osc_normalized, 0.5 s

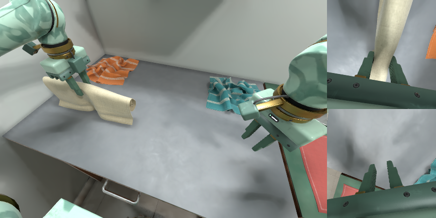R 432 -141 893, 0 0 -100, 77 64 -1, 24. L 462 391 895, -1 0 -100, 100 -1 -1, 32. Base. Head 18 50. Camera 224 24 1189, 61 20 -77, 31 -95 0

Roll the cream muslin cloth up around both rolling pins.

[0.000, 0.000, 0.000, 0.000, 0.000, 0.000, 0.56, -0.087, 0.164, -0.099, 0.000, 0.073, 0.005, 0.52, 0.000, 0.000, 0.000, 0.000, 0.000]
